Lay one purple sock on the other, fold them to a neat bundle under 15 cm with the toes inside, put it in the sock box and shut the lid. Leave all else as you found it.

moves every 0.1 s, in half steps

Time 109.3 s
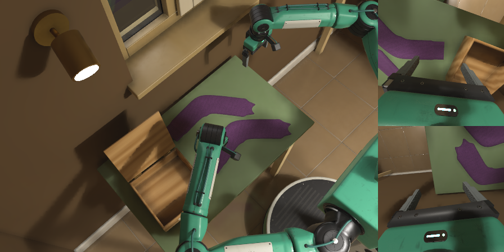C566 R546807459501600500431501427110e638764462 L500825360500600500431500427110e485781269

R502498499500500500460 L502498499500500500460
R500504494500508500460 L497500510501500502460
R497516482500518500460 L490500523503500503460
R493530471500532500460 L482504542504500505500
R488540459500546500463 L473504556504500505500
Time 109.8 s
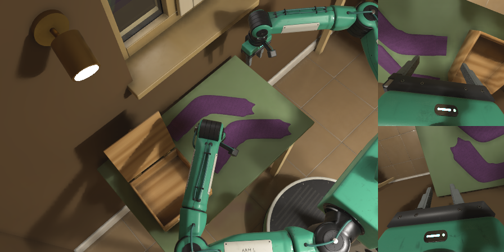C566 R545810456501600500423501436046e637766462 L498825365498600502431500427109e484781273

R485546452500554500500 L467506569505500507460
R485546450500556500500e478510494 L466504572507500508460
R486548449499556503500e478510494 L466506572507500508461
R486548448499556503500e476512493 L465506570507500508500
R486550448498556501500 L464506572508500510500
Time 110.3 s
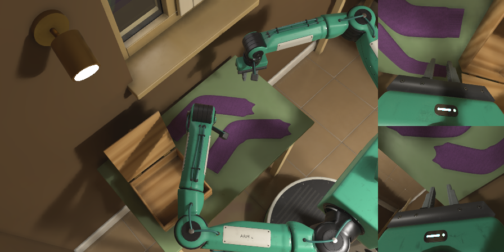C566 R540824442500600500401500486030e632768461 L488828385492599507431500427030e484782287

R486550448500556500500 L462506573508500510500e506500558
R484552444500548500500 L455522570507500508500e507506555
R482556443500534500500 L443544562506500504500
R483558446500520500500 L438562549503500503500
R486554458 L443564536
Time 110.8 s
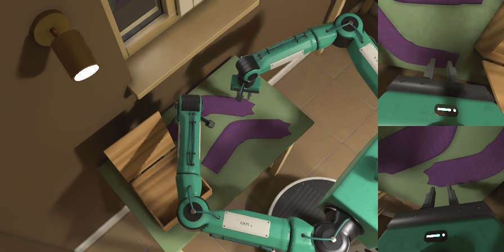C566 R535839429501600501402501518030e623774458 L474838401488599511431500427030e486786301

R493552473 L456562526
R499552486499500503500e486526497 L470558523
R503550492 L478554521
R503544497 L483546517
R501532497500500500500 L489532511
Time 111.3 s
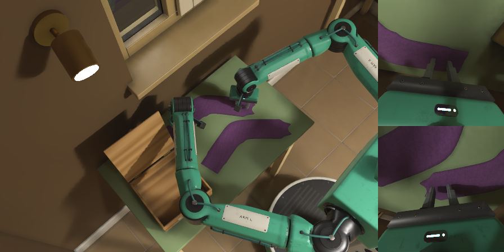C566 R534851426500600500402500519030e620780458 L467851406488599511431500427030e488793308

hold
R502500499
hold
hold
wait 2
R504496499 L504496499
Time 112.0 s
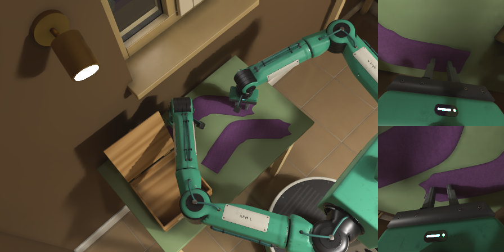C566 R534853426500600500402500519030e620781457 L467853407487599511431500427030e488794308

hold
hold
hold
R502500499 L501500497
R499506498 L499506496
R497512497 L497512497
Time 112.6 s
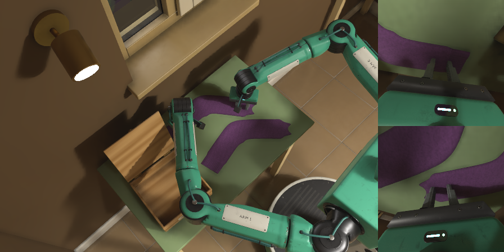C566 R534853426500600500402500519030e620781457 L467853406487599512431500427030e488794308

R499514496 L497514499
R501514497 L500514500
R502512499
R502510499 L502510499
R502508499
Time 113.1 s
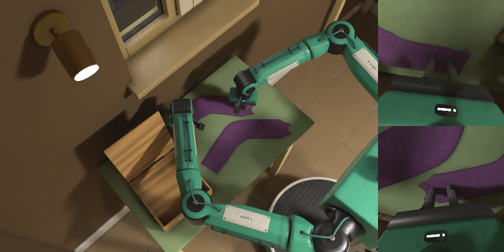C566 R534854426500600501402500519030e619782457 L466855406487598512431500427030e488795308

R500506500500500500490 L502508499500500500490
R497506499 L505508502
R494506500500500500490 L506506504500500500490
R490504502498500501490 L509506507
R491504504498500501494 L509506507500500500495
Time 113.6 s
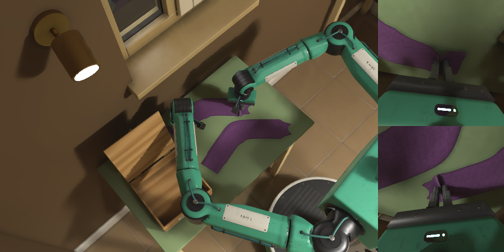C566 R532854426500600500402500518004e618782456 L467855407487598512431500427004e488795309

R493504503500500500495 L512506508500500500495
R492504501 L511506506
hold
L505504502
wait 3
R503500501 L504502500
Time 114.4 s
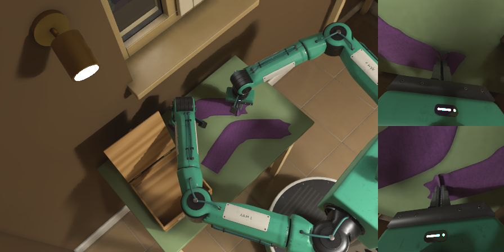C566 R530854426500600500402500518004e617783456 L468855408487598512432500427004e488795310

R507482497 L509484496
R515458494 L517458489
R522428489 L525428481
R528412484 L533414476
R539414480500498500500e526452507 L545416467499498496500
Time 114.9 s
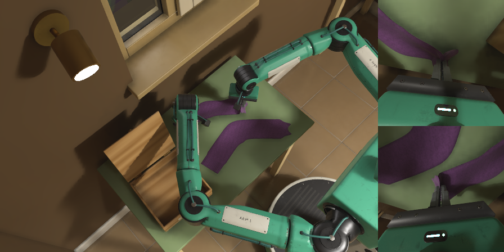C566 R534842424500600501402499518004e621776457 L473842405487598512431500427004e487790306

R552432473499496498500 L557432458495494493500e495468476
R564460466499492498500 L570460449492492490500e494478470
R571482463499488498500 L578482443491490488500e494490470
R575498462497486499500 L583498439489488487500
R573502462498488501500 L580500440489488487500
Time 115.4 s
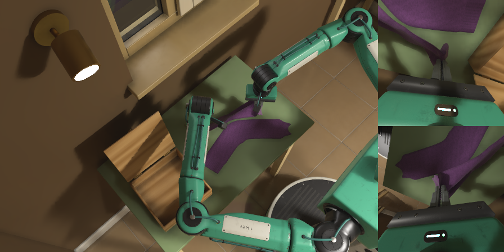C566 R550833416500600500401500510004e631770461 L490833392494600505437501422004e485785297

R561502469500490500500 L569502451491490488500
R544500476499492498500 L550502463494492490500
R523500487 L527502481
L510502492497498497500
hold
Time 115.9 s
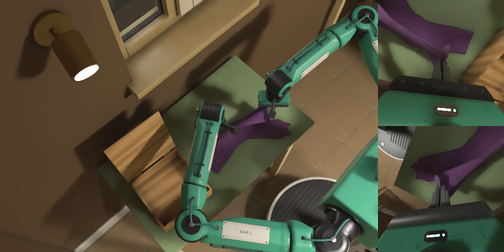C566 R559833410500600500400500505004e636770463 L501834384500600501442501419004e484787293

R502498499
hold
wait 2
R503498497
hold
hold
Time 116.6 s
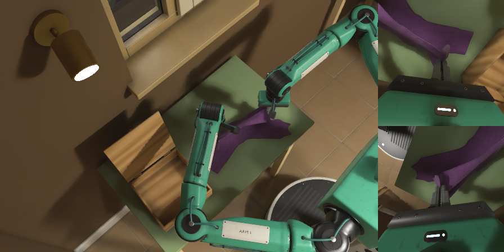C566 R560833410500600500400500505004e635770463 L501834384501600500442500419004e485787293

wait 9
R503500497 L503500497
R511512485 L510510483
R521528472501500502500 L517524467501500502500
R526544464 L518540458
R525552464 L516552459e497518465
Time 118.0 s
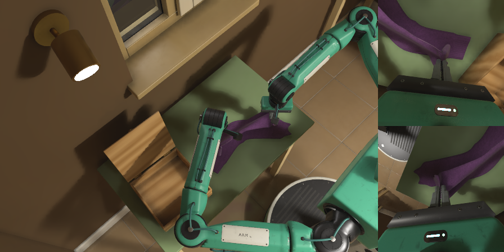C566 R563838405499600500400499505004e635772463 L503839379500600500442500419004e484789288

R517558472 L518560474
R506562478e476528494 L520560490
R495556487 L522554506
R489542494500500500512 L519540514500500500512
R497522499 L509524505
